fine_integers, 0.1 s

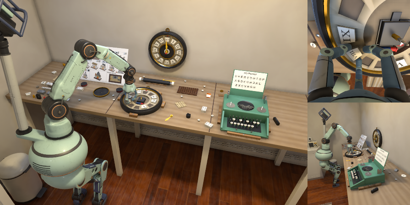R 403 -276 818, -2 4 -100, -52 -85 -3, 36, tips 0 -29 147, 17 10 144, -25 15 146. Base. Camera -909 -845 1858, 77 22 -60, 27 -96 -2
40258,-27628,81827,-29916,8377,465,3566,0,-2892,14695,1688,1007,14447,-2479,1487,14646,0,0,0

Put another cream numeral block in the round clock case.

40231,-27627,81755,-29921,8379,457,4800,0,-3299,14613,2588,1507,14547,-2979,1687,14646,8,15,0
